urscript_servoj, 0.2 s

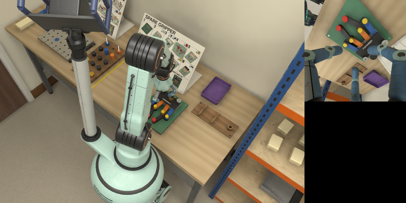R joints -18 2 138 -4 33 13, 277 93 173, 0 0 -100, 99 16 0, 59, tips 0 -38 139, 32 19 140, -32 19 139. Torso joints 286. Base. Camera -372 -378 1322, 43 35 -83, 64 -77 0
servoj([-0.3169, 0.0333, 2.4138, -0.0744, 0.5820, 0.2187])
rq_move(149)
set_thumb([0.000, -0.038, 0.139])
set_index([0.032, 0.019, 0.140])
set_middle([-0.032, 0.019, 0.139])
set_torso([0.286])
set_base([0.000, 0.000, 0.0000])

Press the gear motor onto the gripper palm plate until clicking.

halt
